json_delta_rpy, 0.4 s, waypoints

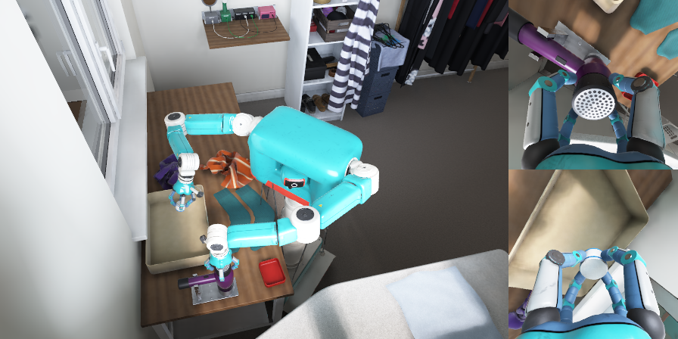R 428 -332 206, 37 -4 -93, 63 -72 28, 33, tips 0 -23 123, 23 0 122, 0 24 122, -23 0 122. L 544 -12 192, -1 0 -100, -78 -62 1, 63, tips 0 38 123, 39 0 123, 0 -38 123, -38 0 123. Base. Camera 952 431 1382, -54 -39 -74, -58 81 0

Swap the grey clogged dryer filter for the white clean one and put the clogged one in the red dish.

{"right": {"position": {"x": 0.0, "y": 0.0, "z": 0.1}, "grip": 0.15, "thumb": {"thumb_x": 0.0, "thumb_y": 12.5, "thumb_z": -5.2}, "index": {"index_x": -17.0, "index_y": -4.0, "index_z": -7.0}, "middle": {"middle_x": 0.0, "middle_y": -18.9, "middle_z": -8.9}, "ring": {"ring_x": 17.0, "ring_y": -4.0, "ring_z": -7.0}}, "left": {"position": {"x": 0.1, "y": 0.4, "z": 0.4}, "rotation": {"roll": -0.1, "pitch": -0.4, "yaw": 0.9}, "grip": 0.37, "thumb": {"thumb_x": 0.0, "thumb_y": -9.8, "thumb_z": -2.3}, "index": {"index_x": -14.7, "index_y": 0.0, "index_z": -3.5}, "middle": {"middle_x": 0.0, "middle_y": 14.8, "middle_z": -3.2}, "ring": {"ring_x": 13.7, "ring_y": 0.0, "ring_z": -3.3}}, "base": {"forward": 0.1, "left": 0.0, "turn_left": 0.0}}
